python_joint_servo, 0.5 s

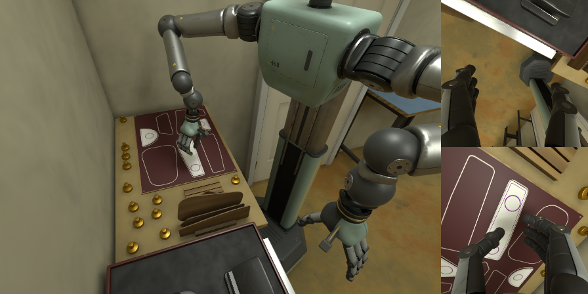R joints 76 62 -111 128 -60 -32 138, 363 -260 962, 14 3 -99, 97 19 14, 32, tips 0 -27 145, 23 23 146, 0 23 147, -23 23 147. L joints 128 75 -136 128 -78 2 -131, 380 382 1115, -1 0 -100, 0 -100 0, 126, tips 0 76 145, 23 -74 147, 0 -74 147, -23 -74 147. Torso joints 921. Base. Camera 758 417 1676, -47 -57 -67, -78 63 2
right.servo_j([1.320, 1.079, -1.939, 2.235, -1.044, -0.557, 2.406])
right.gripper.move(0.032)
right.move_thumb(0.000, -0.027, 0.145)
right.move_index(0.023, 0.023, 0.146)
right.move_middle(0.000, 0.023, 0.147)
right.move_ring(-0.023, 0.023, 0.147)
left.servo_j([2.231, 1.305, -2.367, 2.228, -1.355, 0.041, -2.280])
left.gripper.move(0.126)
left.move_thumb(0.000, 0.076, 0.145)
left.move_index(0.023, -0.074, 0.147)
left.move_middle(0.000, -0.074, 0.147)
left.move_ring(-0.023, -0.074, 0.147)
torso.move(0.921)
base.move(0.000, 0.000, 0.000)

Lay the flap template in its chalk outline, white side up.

right.servo_j([1.313, 0.935, -1.914, 2.216, -0.905, -0.572, 1.950])
right.gripper.move(0.013)
right.move_thumb(0.000, -0.014, 0.143)
right.move_index(0.023, 0.014, 0.146)
right.move_middle(0.000, 0.014, 0.146)
right.move_ring(-0.023, 0.014, 0.146)
left.servo_j([2.230, 1.305, -2.368, 2.228, -1.354, 0.039, -2.281])
